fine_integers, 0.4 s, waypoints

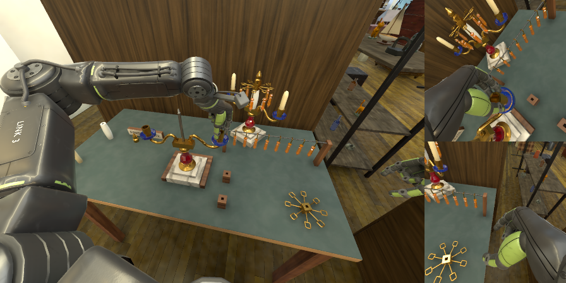R 519 -303 201, 0 50 -87, 100 0 0, 34, tips 15 13 124, 16 80 126, 6 43 74, -10 40 66, -21 39 59. L 485 176 239, -7 2 -100, -99 16 7, 19, tips 13 -29 127, 23 -63 125, 3 -62 124, -10 -40 66, -22 -39 59. Base. Head 24 42. Camera 99 33 571, 68 30 -67, 41 -91 0
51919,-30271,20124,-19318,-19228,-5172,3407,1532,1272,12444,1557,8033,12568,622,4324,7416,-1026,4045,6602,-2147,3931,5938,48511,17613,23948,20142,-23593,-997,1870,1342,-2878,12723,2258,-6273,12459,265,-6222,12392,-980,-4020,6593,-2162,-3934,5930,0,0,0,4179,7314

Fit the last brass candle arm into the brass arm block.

51911,-30241,20140,-19316,-19229,-5178,3392,1542,1281,12447,1561,8026,12567,625,4319,7326,-1033,4057,6555,-2123,3930,5923,48510,17569,22986,20229,-23609,-1009,497,1502,-6206,11631,2089,-4859,11935,446,-4723,11622,-982,-4032,6572,-2146,-3920,5834,17,1,-1,4171,7314
